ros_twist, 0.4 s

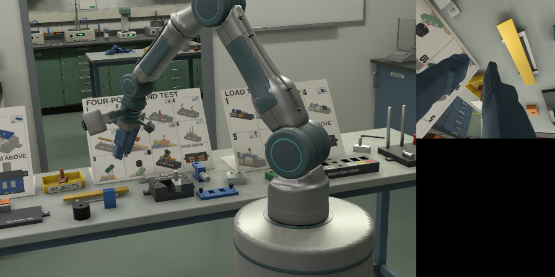R 517 394 126, 31 26 -91, -73 68 -6, 24. Base. Camera -1154 523 637, 93 -23 -28, -25 -97 -4

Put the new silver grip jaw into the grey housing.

twist: {linear: {x: -0.049, y: -0.239, z: 0.011}, angular: {x: -0.18, y: -0.07, z: 0.08}}
gripper: {position: 0.024}
cmd_vel: {linear: {x: 0.000, y: 0.000}, angular: {z: 0.000}}
